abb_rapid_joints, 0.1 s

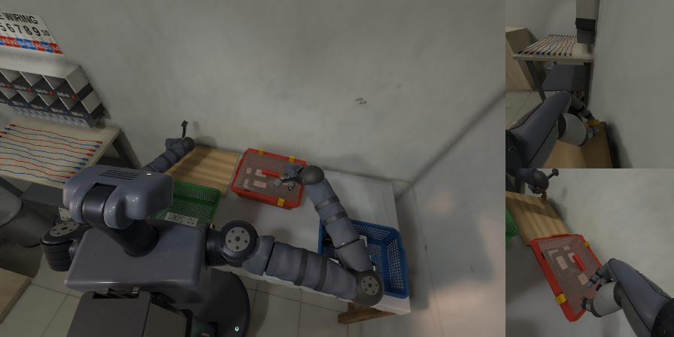R joints 95 112 -83 133 90 -63 10, 359 -410 992, 0 0 -100, 98 21 0, 10, tips 15 29 125, 15 64 126, 6 44 74, -10 40 66, -21 39 60. L joints 58 -1 -57 41 -8 -83 144, 755 142 797, 64 0 -77, 0 -100 -1, 0, tips 15 -35 124, 16 -57 126, 6 -44 69, -10 -40 61, -21 -40 55. Torso joints 638. Base. Camera -150 -250 1780, 60 -2 -80, -1 -100 2
T_ROB_R: MoveAbsJ [95.2,111.6,-83.4,132.6,90.1,-63.0,10.4], vmax, fine, tool0;
T_ROB_R: g_MoveTo 10.1;
T_ROB_R: Set_thumb [15.0,28.9,124.9];
T_ROB_R: Set_index [15.0,64.3,125.6];
T_ROB_R: Set_middle [6.4,43.8,74.3];
T_ROB_R: Set_ring [-9.8,40.3,65.9];
T_ROB_R: Set_little [-21.4,39.0,59.8];
T_ROB_L: MoveAbsJ [58.4,-1.2,-56.7,41.3,-7.6,-82.6,144.1], vmax, fine, tool0;
T_ROB_L: g_MoveTo 0.4;
T_ROB_L: Set_thumb [15.4,-34.8,124.3];
T_ROB_L: Set_index [16.5,-56.7,126.1];
T_ROB_L: Set_middle [6.1,-43.7,68.7];
T_ROB_L: Set_ring [-9.6,-40.3,60.9];
T_ROB_L: Set_little [-20.7,-39.9,55.1];
Set_torso [638.5];
Set_base [0.0,0.0,0.0];

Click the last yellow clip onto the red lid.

T_ROB_R: MoveAbsJ [95.2,111.7,-83.3,132.6,90.1,-63.0,10.4], vmax, fine, tool0;
T_ROB_R: Set_thumb [15.2,29.0,124.9];
T_ROB_R: Set_index [14.9,64.7,125.4];
T_ROB_R: Set_middle [6.3,43.9,73.9];
T_ROB_R: Set_ring [-9.8,40.3,65.4];
T_ROB_R: Set_little [-21.3,39.0,59.8];
T_ROB_L: MoveAbsJ [59.8,1.2,-57.5,47.6,-5.1,-87.1,142.0], vmax, fine, tool0;
T_ROB_L: g_MoveTo 0.0;
T_ROB_L: Set_thumb [16.4,-47.8,120.3];
T_ROB_L: Set_index [18.5,-41.7,121.1];
T_ROB_L: Set_middle [6.1,-43.7,65.7];
T_ROB_L: Set_ring [-9.6,-40.3,57.9];
T_ROB_L: Set_little [-20.7,-39.9,53.1];
